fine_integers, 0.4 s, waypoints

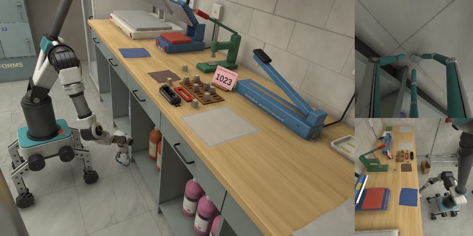R 486 -148 46, 16 10 -98, -29 96 5, 52, tips 0 -32 200, 28 16 200, -28 16 200. Base. Camera -37 -1498 1424, 49 68 -55, 84 -54 8
48615,-14810,4566,-4314,29333,1161,5184,0,-3224,19964,2771,1640,19957,-2808,1639,19976,0,0,0

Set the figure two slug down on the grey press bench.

48692,-14801,1330,-4177,29355,1153,5157,0,-3229,19961,2773,1651,19951,-2791,1670,19968,10,-2,1
